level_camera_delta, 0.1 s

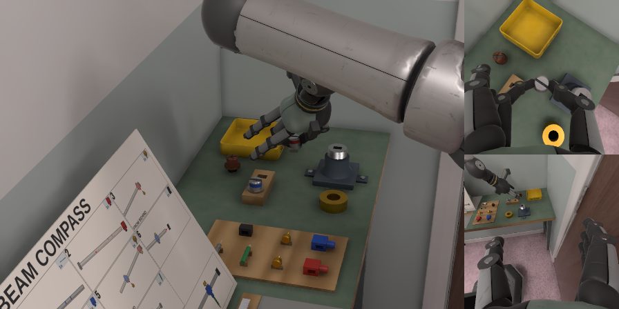R 587 482 1303, -80 50 33, 37 -2 93, 126, tips 0 -75 145, 23 74 147, 0 74 147, -23 74 147. L 104 687 1319, -14 81 56, 97 -1 25, 17, tips 0 18 144, 23 -86 141, 0 -17 146, -23 -87 141. Base. Camera 778, -1 48 88, 100 2 0

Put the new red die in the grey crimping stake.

R500500500 L547486520500501501485t500477489i500505502m500537479r500504502 B500500500
